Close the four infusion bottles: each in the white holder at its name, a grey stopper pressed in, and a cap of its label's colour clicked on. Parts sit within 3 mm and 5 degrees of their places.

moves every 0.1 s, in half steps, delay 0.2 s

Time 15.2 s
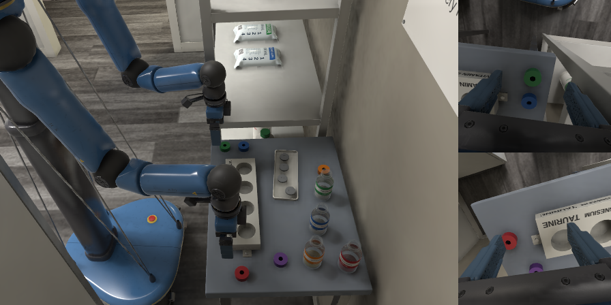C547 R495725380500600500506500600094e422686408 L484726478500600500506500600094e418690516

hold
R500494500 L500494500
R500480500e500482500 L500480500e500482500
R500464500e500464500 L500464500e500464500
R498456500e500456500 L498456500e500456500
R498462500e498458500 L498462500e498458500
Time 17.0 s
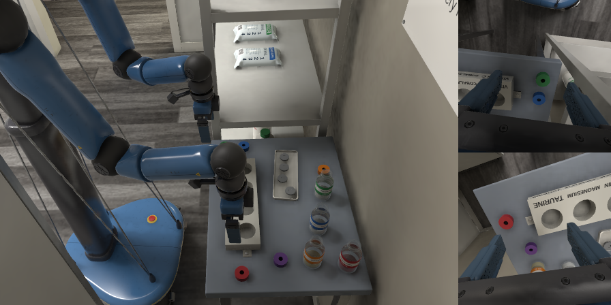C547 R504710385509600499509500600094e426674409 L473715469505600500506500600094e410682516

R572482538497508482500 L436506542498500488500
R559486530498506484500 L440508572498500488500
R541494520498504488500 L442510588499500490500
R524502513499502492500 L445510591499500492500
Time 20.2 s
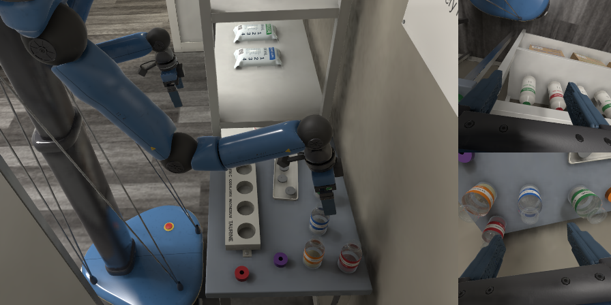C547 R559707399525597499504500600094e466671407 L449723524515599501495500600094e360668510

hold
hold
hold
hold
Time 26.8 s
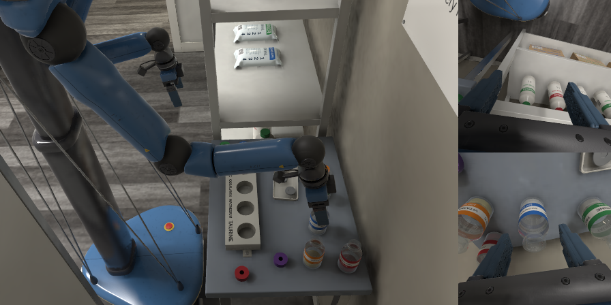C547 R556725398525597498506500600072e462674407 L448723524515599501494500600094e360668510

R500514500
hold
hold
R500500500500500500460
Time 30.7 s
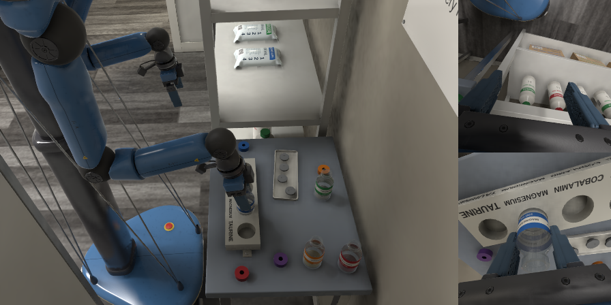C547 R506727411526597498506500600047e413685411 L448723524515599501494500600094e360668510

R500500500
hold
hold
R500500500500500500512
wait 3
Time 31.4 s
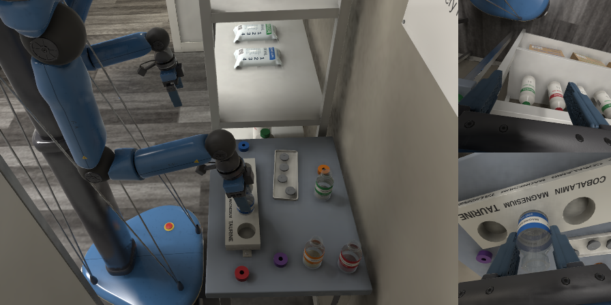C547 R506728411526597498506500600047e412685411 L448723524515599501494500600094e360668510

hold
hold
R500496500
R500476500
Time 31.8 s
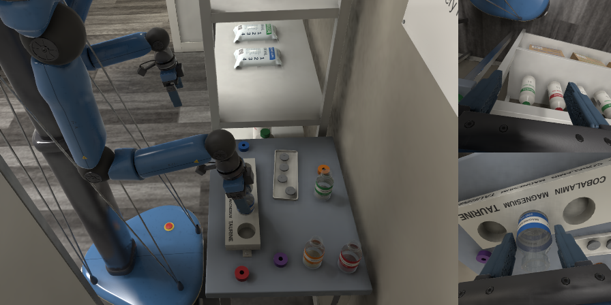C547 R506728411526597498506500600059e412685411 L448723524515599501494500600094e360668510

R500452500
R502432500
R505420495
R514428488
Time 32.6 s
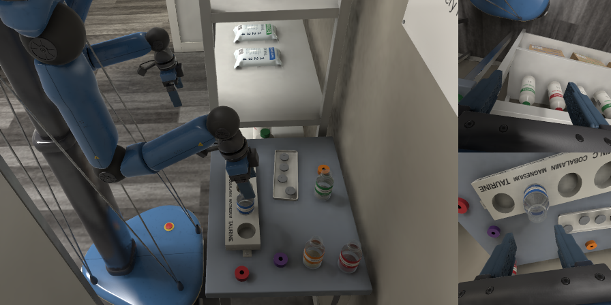C547 R512706406526597498506500600062e425685411 L448723524515599501494500600094e360668510

R571508437
R573512434
R575512434500500500504
R573512434
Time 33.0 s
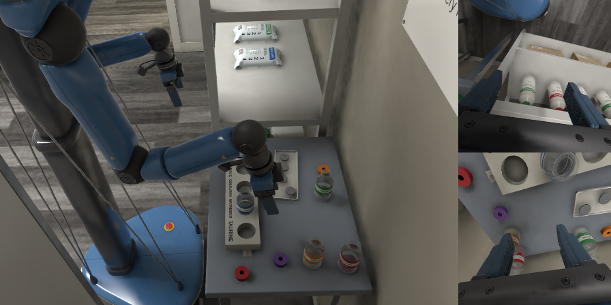C547 R527708393526597499506500600065e440682407 L448723524515599501495500600094e360668509

R571512435
R566512441
R557510451
R541512463
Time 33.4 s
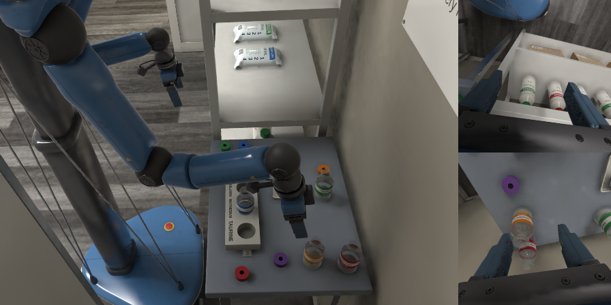C547 R543710379525597499506500600069e455677401 L448723524515599501495500600094e360668509

R523512478500500498503
R509508493
hold
R500498500
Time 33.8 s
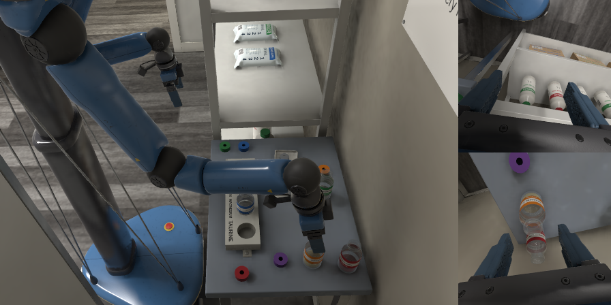C547 R549713373526597499506499600069e460674398 L448723524515599501494500600094e360668510

hold
hold
hold
R500524500
R500548500
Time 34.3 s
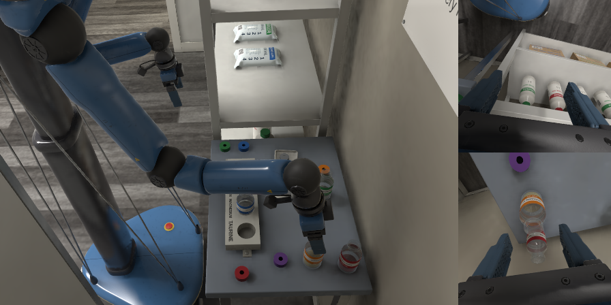C547 R549713373526597499506500600072e460674398 L448723524515599501494500600094e360668510

R500562500
R500562500
R498548500
R498530500
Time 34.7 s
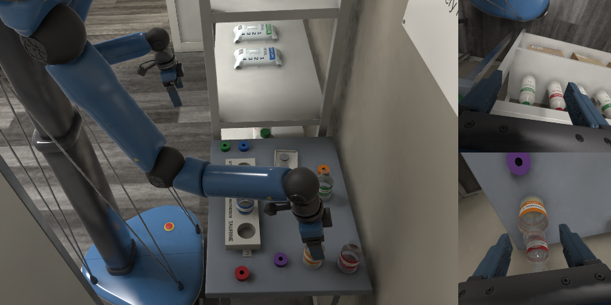C547 R550721373526597499506500600072e459674398 L448723524515599501494500600094e360668510

R498514500
R500504500
hold
R500498502500500500460
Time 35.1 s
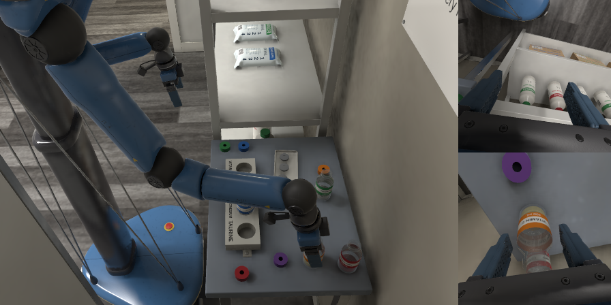C547 R549729373526597499506500600072e458675398 L448723524515599501494500600094e360668510

R500500502500500500460
R500500500500500500460
R500500500500500500460
R500498500500500500460
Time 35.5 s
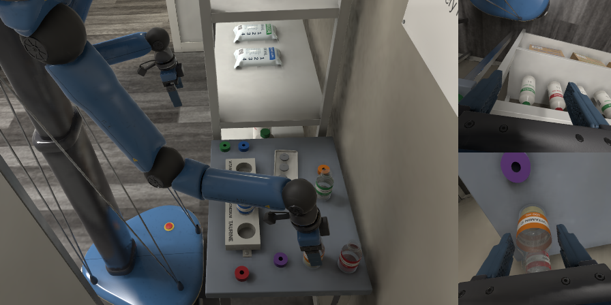C547 R550729373526597499506500600051e458675398 L448723524515599501494500600094e360668510

R498498500500500500490
R500496500500500500490
R500478500500500500490
R498456502
R492450513
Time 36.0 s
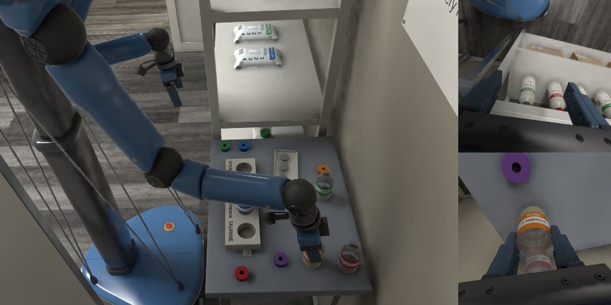C547 R549729373526597499506500600048e458675398 L448723524515599501494500600094e360668510

R482454529500498500500
R470464555500496500500
R457476577500494500500
R449490589500494500500
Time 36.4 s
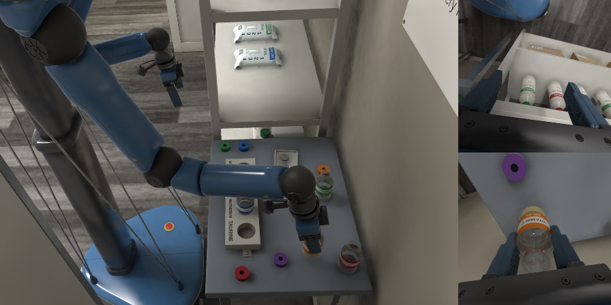C547 R548720376526597499505500600048e456676400 L448723524515599501494500600094e360668510

R445498593500494502500
R446500595500492502500
R448502595500492500500
R447502593500492500500
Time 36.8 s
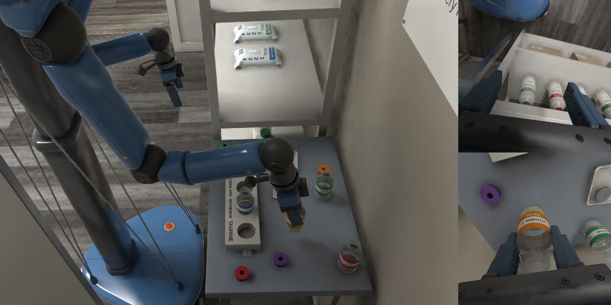C547 R535716397526597500500500600048e442682409 L448723524515599501494500600094e360668510

R447502593502492500500
R447502593502492500500
R445502593500492502500
R446500595500494502500
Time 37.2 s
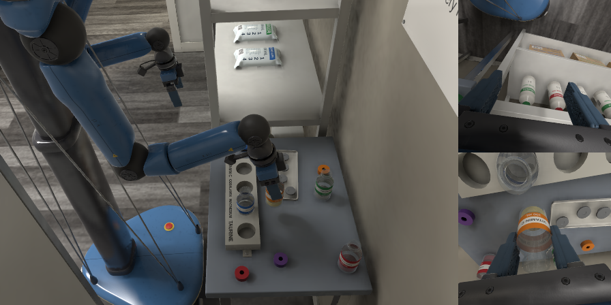C547 R525717415526597501495500600048e433684412 L448723524515599501494500600094e360668510

R449500593502494500500
R452502584502492500500
R459502575
R470506555500496502500
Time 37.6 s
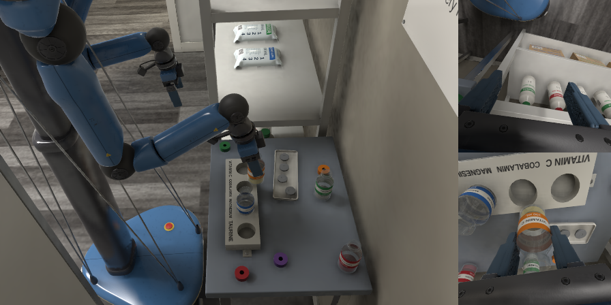C547 R513717436526597502490501600048e425685413 L448723524515599501494500600094e360668510

R483510533
R492508515502498500500
hold
hold
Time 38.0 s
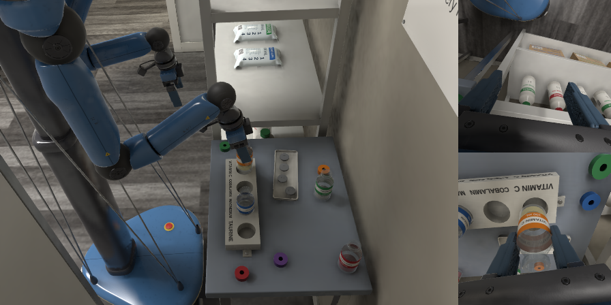C547 R506718448525597503487501599048e422685413 L448723524515599501494500600094e360668510

hold
R500508500
R500518500
R500526500
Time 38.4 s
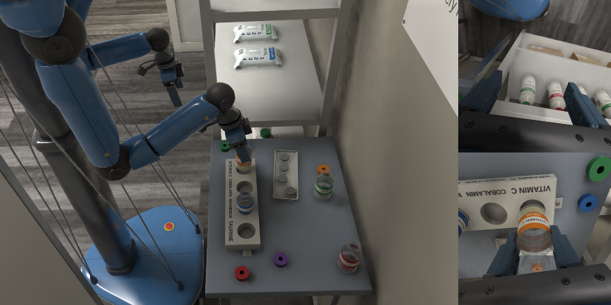C547 R506719449526597504486500599048e422685413 L448723524515599501494500600094e360668510

R500528500
R500526500
R500520500
R500514500
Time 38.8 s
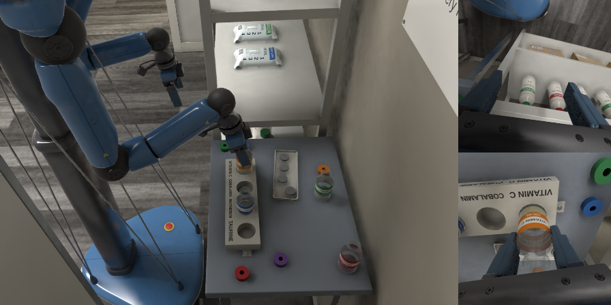C547 R506725449525597504486500599048e421685412 L448723524515599501494500600094e360668510

R500508500
hold
hold
R500500500500500500512
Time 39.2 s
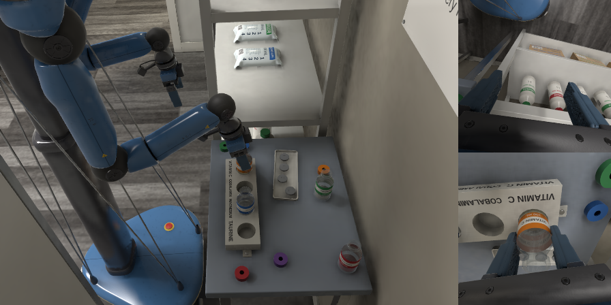C547 R506728449526597504486500599048e420685412 L448723524515599501494500600094e360668510

hold
hold
hold
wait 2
R500496500
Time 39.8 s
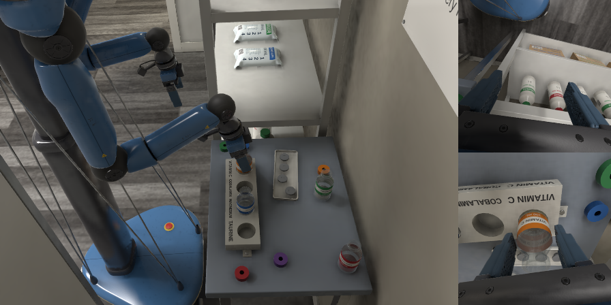C547 R506728449526597504486500599060e420685412 L448723524515599501494500600094e360668510

R500476500
R500450500
R502426500
R506416497
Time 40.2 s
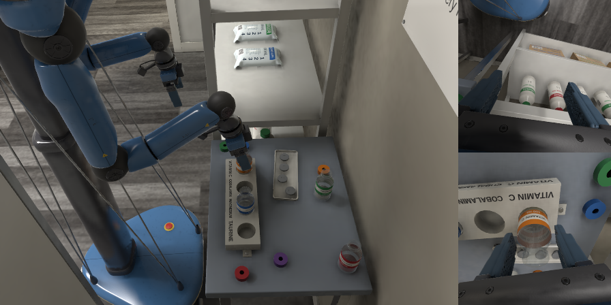C547 R506722449526597504486500599060e421685412 L448723524515599501494500600094e360668510

R519428493
R536446486500502500503
R560470479500504498500
R579490472500504498505
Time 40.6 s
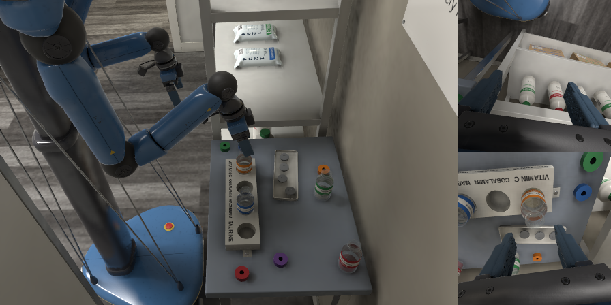C547 R510707447526597504487500599060e429684416 L448723524515599501494500600094e360668510

R590504466499504496500
R598508465499506496500
R598510463499506496500
R598508463499504496505
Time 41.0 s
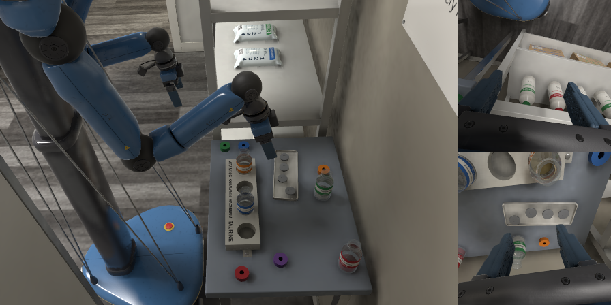C547 R526707441528596503490500599065e438683418 L448723524515599501494500600094e360668510

R598510463499504496500
R598510463501506496500
R590512466501506496500
R579512472499504494500
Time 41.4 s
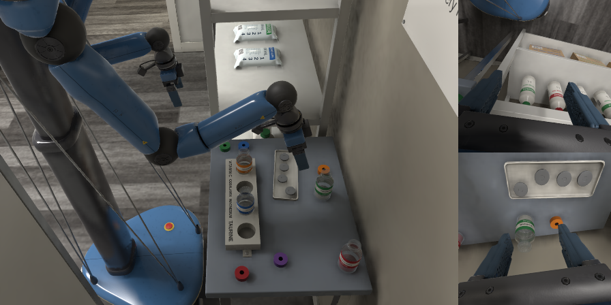C547 R551709432530595502494500600070e458676418 L448723524515599501494500600094e360668510

R556516479
R533516489500502498503
R514510496
hold
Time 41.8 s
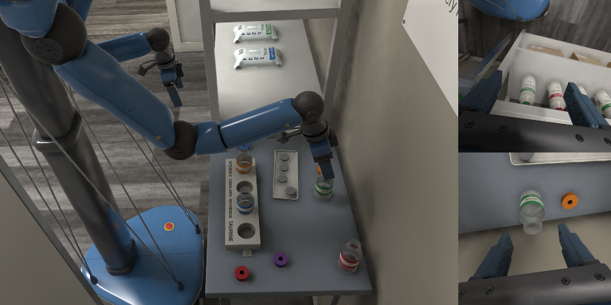C547 R563712428532595501496500600070e466671417 L448723524515599501494500600094e360668510

hold
hold
hold
hold
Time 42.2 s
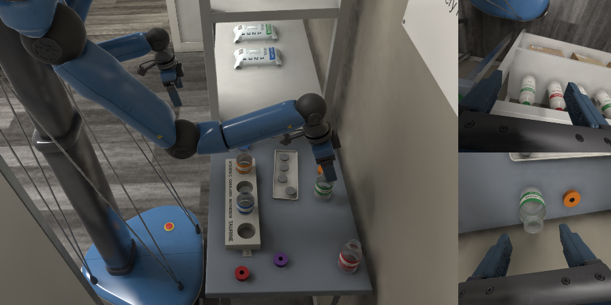C547 R564713427532595501497500600073e467671417 L448723524515599501494500600094e360668510

R500524500
R498550500
R498562500
R500560500
R500548500
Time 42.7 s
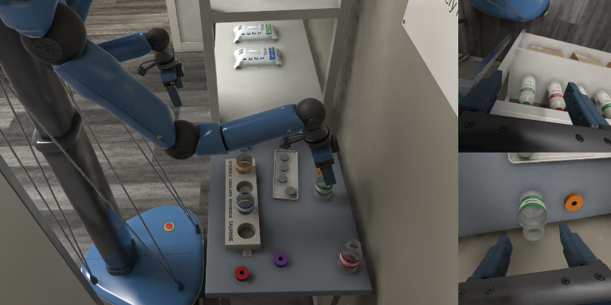C547 R564720427532595501497500600073e466671417 L448723524515599501494500600094e360668510

R500532500
R500514500
hold
R498498500
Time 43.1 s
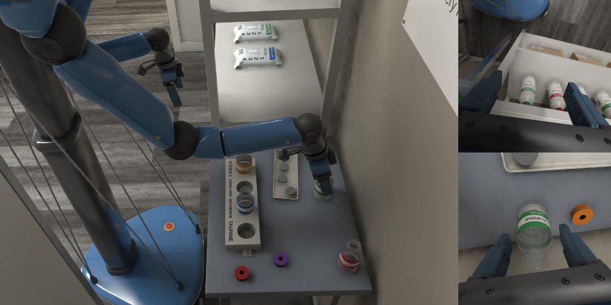C547 R564729427532595501497500600073e466671417 L448723524515599501494500600094e360668510

R498498500500500500460
R500500500500500500460
R500500500500500500460
hold
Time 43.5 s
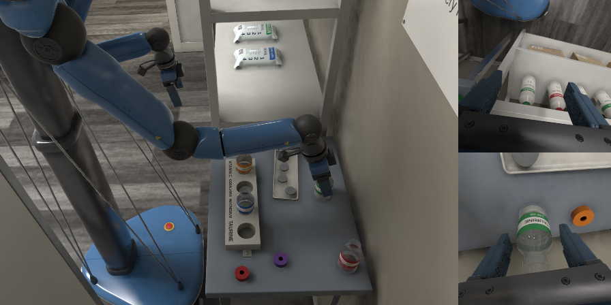C547 R564729427532595501497500600073e466671417 L448723524515599501494500600094e360668510

R500500500500500500460
R500500500500500500460
R500500500500500500490
R500500500500500500490
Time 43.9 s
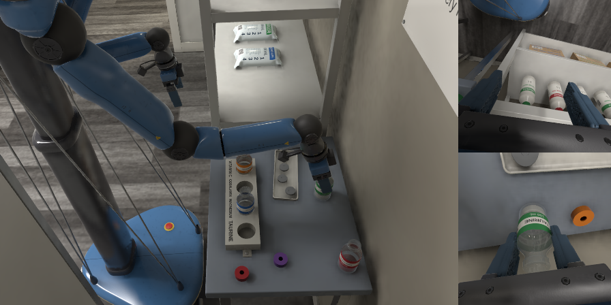C547 R564729427532595501497500600048e466671417 L448723524515599501494500600094e360668510

R500490500500500500490
R500470500
R495458497
R486458490500498500500
R466464477
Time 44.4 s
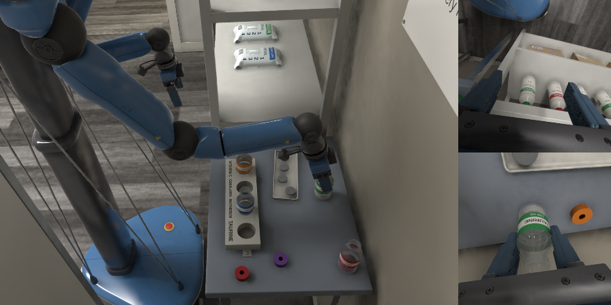C547 R564726427532595501497500600048e466672417 L448723524515599501494500600094e360668510

R444470462500498500500
R430478450500496500500
R423484445500496500500
R419486443500496500500
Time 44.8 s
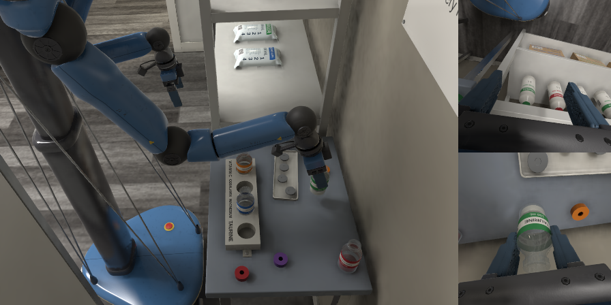C547 R555718421532595502495500600048e456677414 L448723524515599501495500600094e360668510

R417488444500496500500
R417492444500496500500
R417494446498496500500
R415498448498496502500
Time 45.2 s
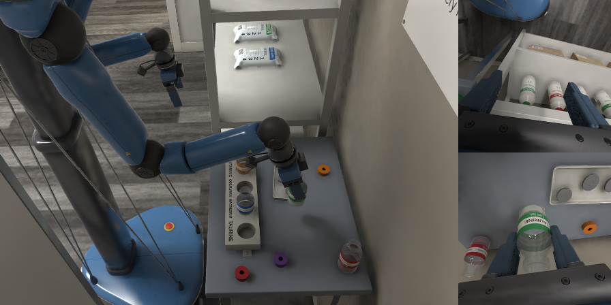C547 R540715410533594503492500600048e443681411 L448723524515599501495500600094e360668509

R412502453500496502500
R415508458500496500500
R424514467500496500500
R440516475
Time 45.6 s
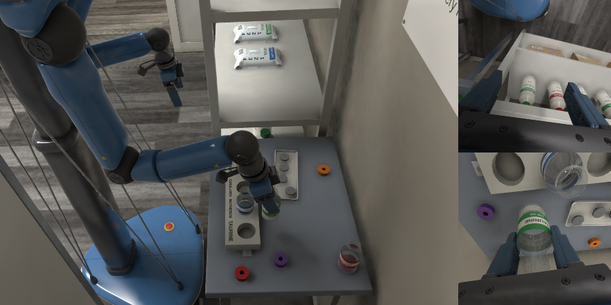C547 R518715398532595504488500599048e423685410 L448723524515599501495500600094e360668510

R461516484500498500500
R480514491
R493506497
hold
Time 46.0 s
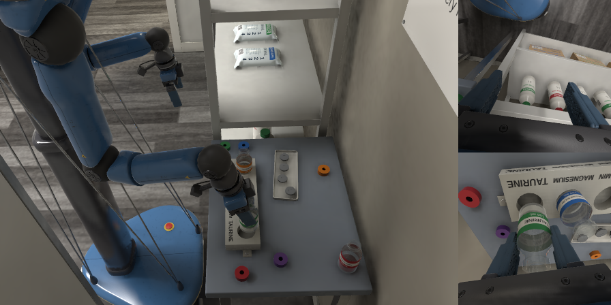C547 R507718393532594505486500599048e414685413 L448723524515599501494500600094e360668510

hold
hold
R500508500
R500518500
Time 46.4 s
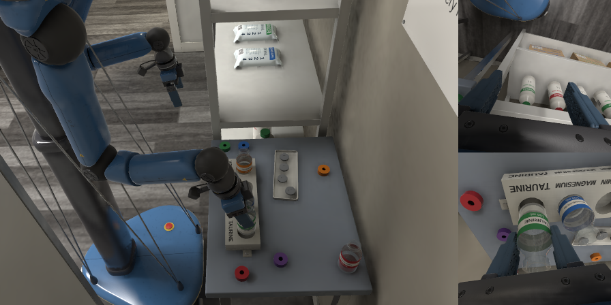C547 R507719393532595505486500599048e414685413 L448723524515599501494500600094e360668510

R500526500
R500530500
R500526500
R498520500
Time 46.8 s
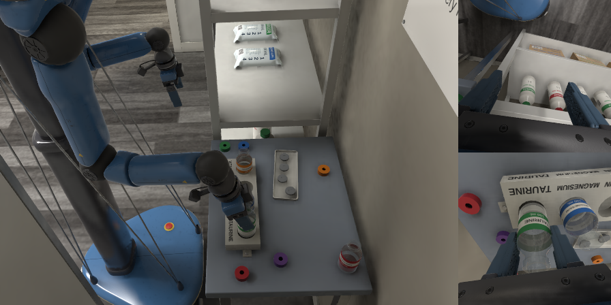C547 R507723393532595505486500599048e413685413 L448723524515599501495500600094e360668510

R500512500
R500508500
R500504500
hold
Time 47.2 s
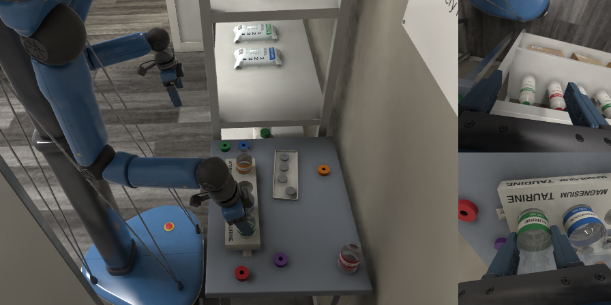C547 R507727393532595505486500599048e412685413 L448723524515599501494500600094e360668510

hold
R500500500500500500512
hold
hold
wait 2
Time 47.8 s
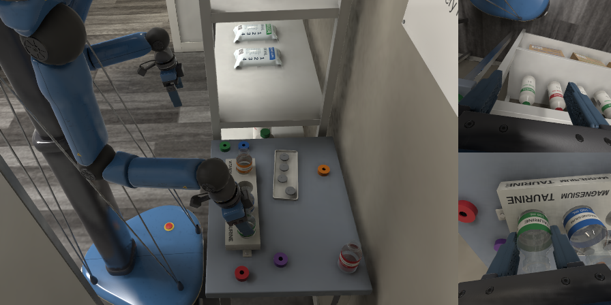C547 R507728393532595505486500599048e412685413 L448723524515599501494500600094e360668510

hold
R500488500
R500466500
R502440500
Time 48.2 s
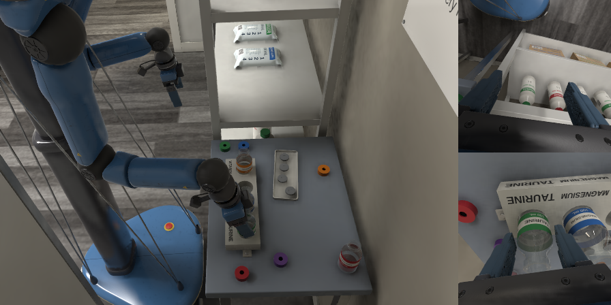C547 R507728393532595505486500599060e412685413 L448723524515599501494500600094e360668510

R504422499
R512422496
R523436492
R542456486500502502503
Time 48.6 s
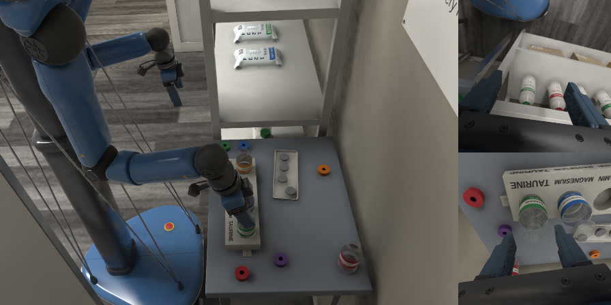C547 R507714392533594504486500599060e415685412 L448723524515599501494500600094e360668510

R563476478500504502500
R581492472500504500504
R590502468500504500500
R594504468500504500500
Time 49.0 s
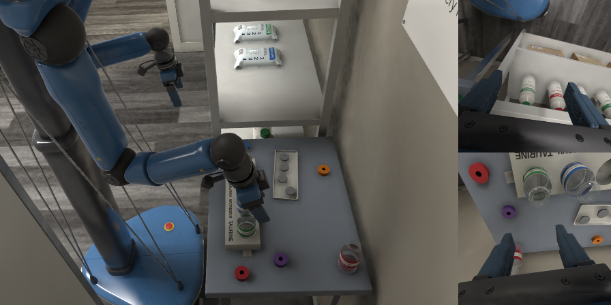C547 R521706388532595504488500599064e433684407 L448723524515599501494500600094e360668510

R594504468500504498500
R594506468500504498504
R594506468498504498500
R594508466498504500500
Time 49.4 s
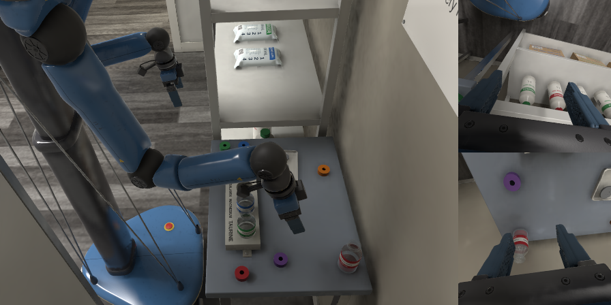C547 R542707381532595503491500600068e451678401 L448723524515599501494500600094e360668510

R594510466500504500500
R588512468500504498503
R579514472500504498500
R561516479500504498500
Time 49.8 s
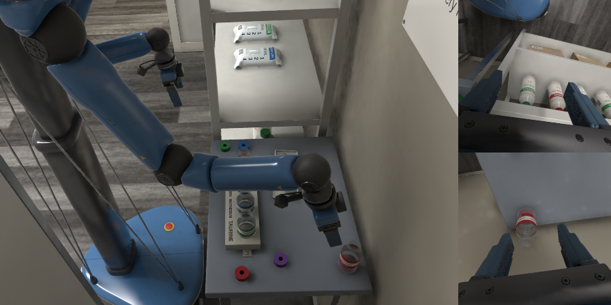C547 R562709374532595502494500600071e468669396 L448723524515599501494500600094e360668510

R540518484
R519516491
R506506497
hold
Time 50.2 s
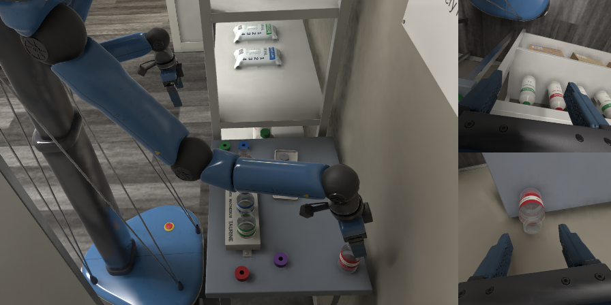C547 R572713370532595501496500600071e476662393 L448723524515599501494500600094e360668510

hold
hold
R500524500
R500550500
